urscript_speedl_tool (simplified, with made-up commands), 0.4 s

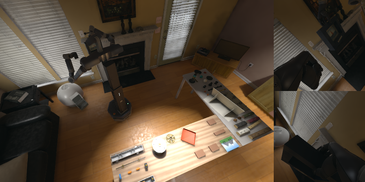R -722 875 1660, 0 100 0, -66 0 75, 48, tips 15 16 124, 21 78 125, 4 81 125, -12 77 121, -27 77 109. L -896 967 1373, -1 93 37, 2 37 -93, 0, tips 21 -44 80, 17 -47 124, 6 -43 74, -10 -40 66, -22 -38 60. Base. Camera 1587, -3 79 61, 100 3 0

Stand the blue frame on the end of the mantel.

right: speedl(in_tool([-0.001, 0.001, 0.000, 0.00, 0.00, 0.00]), a=5)
right: rq_move(167)
right: set_thumb([0.000, 0.000, 0.000])
right: set_index([0.000, 0.000, 0.000])
right: set_middle([0.000, 0.000, 0.000])
right: set_ring([0.000, 0.000, 0.000])
right: set_little([0.000, 0.000, 0.000])
left: speedl(in_tool([0.000, -0.001, 0.000, 0.00, 0.00, 0.00]), a=5)
left: rq_move(255)
left: set_thumb([0.000, 0.000, 0.000])
left: set_index([0.000, 0.000, 0.000])
left: set_middle([0.000, 0.000, 0.000])
left: set_ring([0.000, 0.000, 0.000])
left: set_little([0.000, 0.000, 0.000])
set_base([0.256, 0.107, -0.241])
